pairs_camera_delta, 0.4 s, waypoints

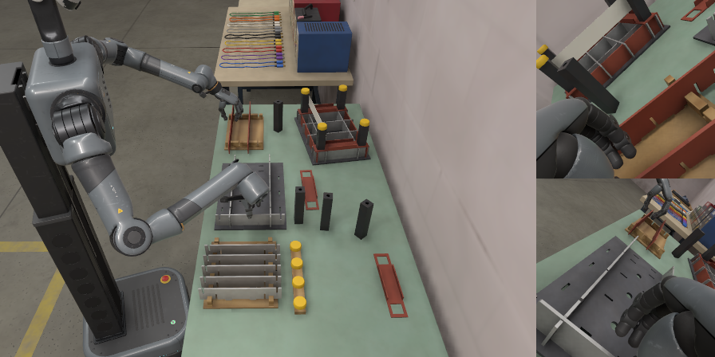R -63 104 1367, -1 74 67, -5 -67 74, 29, tips 17 24 123, 26 70 124, 6 69 124, -15 70 121. L -165 -272 1814, 1 77 64, -100 1 0, 30, tips 17 -24 124, 26 -70 125, 6 -70 125, -15 -70 121. Base. Camera 1044, -1 -76 -64

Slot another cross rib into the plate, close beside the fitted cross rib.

R: position x=-16 y=+69 z=-105 rotation rx=-1.8 ry=+2.1 rz=+1.1 grip=+1 thumb thumb_x=+0 thumb_y=+0 thumb_z=+0 index index_x=+0 index_y=+0 index_z=+0 middle middle_x=+0 middle_y=+0 middle_z=+0 ring ring_x=+0 ring_y=+0 ring_z=+0 | L: position x=+0 y=+0 z=+0 grip=+1 thumb thumb_x=+0 thumb_y=+0 thumb_z=+0 index index_x=+0 index_y=-1 index_z=+0 middle middle_x=+0 middle_y=+0 middle_z=+0 ring ring_x=+0 ring_y=+0 ring_z=+0 | base forward=+0 left=+0 turn_left=+0.0
